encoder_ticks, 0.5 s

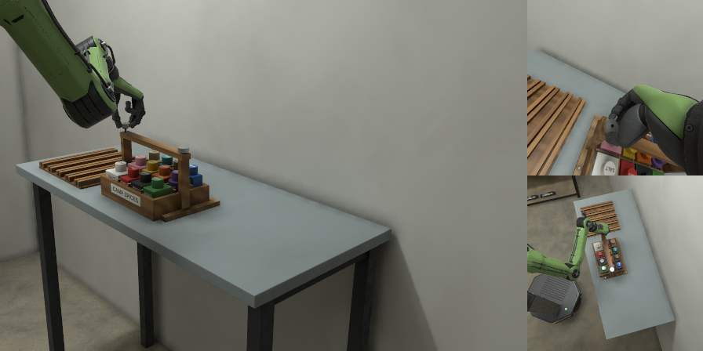R joints 6 31 106 -93 67, 474 -394 192, 5 5 -100, 45 -89 -3, 20, tips 15 27 125, 24 64 126, 6 61 125, -10 42 58. Torso joints 923. Base. Camera -1087 -492 557, 93 -18 -32, -17 -98 4
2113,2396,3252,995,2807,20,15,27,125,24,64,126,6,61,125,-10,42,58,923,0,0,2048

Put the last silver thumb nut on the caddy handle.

2111,2390,3239,1009,2807,5,16,33,124,23,58,124,6,60,125,-10,42,58,923,0,0,2048
